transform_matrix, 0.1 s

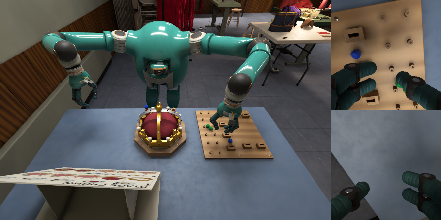R 495 -269 972, -1 0 -100, 94 -34 -1, 40, tips 0 -29 145, 12 28 146, -12 28 146. L 544 349 902, -1 0 -100, -11 -99 0, 24, tips 0 21 145, 12 -20 146, -12 -20 146. Base. Camera 988 157 1421, -71 -10 -70, -12 99 -2
right matrix: 0.343 0.939 -0.008 0.495 0.939 -0.343 -0.003 -0.269 -0.005 -0.006 -1.000 0.972; gripper: 0.040; thumb: 0.000 -0.029 0.145; index: 0.012 0.028 0.146; middle: -0.012 0.028 0.146
left matrix: 0.994 -0.106 -0.012 0.544 -0.106 -0.994 0.000 0.349 -0.012 0.001 -1.000 0.902; gripper: 0.024; thumb: 0.000 0.021 0.145; index: 0.012 -0.020 0.146; middle: -0.012 -0.020 0.146
base: 0.000 0.000 0.000

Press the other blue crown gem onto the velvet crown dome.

right matrix: 0.343 0.939 -0.008 0.494 0.939 -0.343 -0.003 -0.270 -0.005 -0.006 -1.000 0.972
left matrix: 0.999 0.033 -0.010 0.551 0.033 -0.999 0.007 0.384 -0.010 -0.007 -1.000 0.881
